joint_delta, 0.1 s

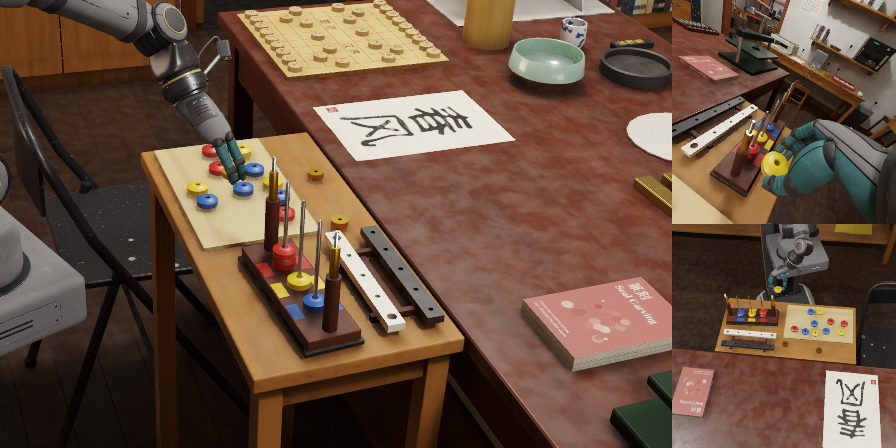R joints 8 -5 4 125 134 -62 -44, 391 -143 163, 31 -10 -94, -33 -94 -1, 30, tips 13 18 105, 20 60 106, 5 60 106. Torso joints 462. Base. Camera -472 -1236 944, 60 60 -53, 74 -67 6

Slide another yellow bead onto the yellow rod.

R549500438461494541395498t501501500i500499499m499500500 B500500500
